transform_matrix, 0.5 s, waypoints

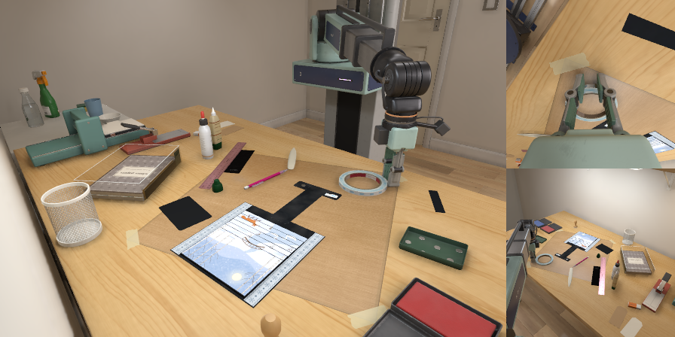R 490 513 16, 0 0 -100, 64 77 0, 21. Camera 1151 822 382, -56 -70 -44, -76 64 -5
matrix: -0.770 0.638 -0.003 0.490 0.638 0.770 -0.003 0.513 0.001 -0.005 -1.000 0.016; gripper: 0.021

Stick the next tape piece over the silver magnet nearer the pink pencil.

matrix: -0.842 0.539 -0.001 0.487 0.539 0.842 -0.003 0.513 0.000 -0.003 -1.000 0.014; gripper: 0.022
